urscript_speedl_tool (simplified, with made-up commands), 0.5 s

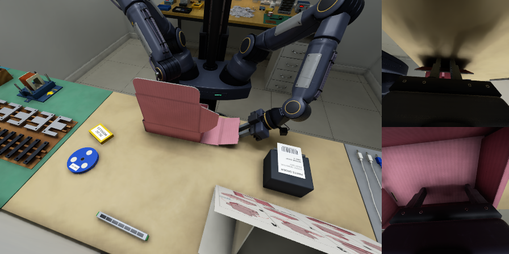R -70 540 518, 0 100 0, -97 0 24, 98. L 198 537 424, -65 74 16, -23 0 -97, 22. Base. Camera 554, 2 76 64, 100 -2 0

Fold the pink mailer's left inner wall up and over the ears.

right: speedl(in_tool([0.000, 0.001, 0.000, 0.00, 0.00, 0.00]), a=5)
right: rq_move(27)
left: speedl(in_tool([-0.024, 0.000, -0.012, 0.01, 0.04, 0.47]), a=5)
left: rq_move(204)
set_base([0.000, 0.000, 0.000])
